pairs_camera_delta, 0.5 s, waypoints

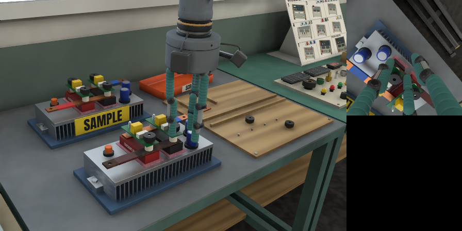R 27 29 763, -5 89 44, 62 38 -69, 41. Camera 494, 6 -89 -45

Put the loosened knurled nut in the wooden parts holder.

position x=-25 y=-11 z=+20 rotation rx=-0.1 ry=+4.1 rz=+2.0
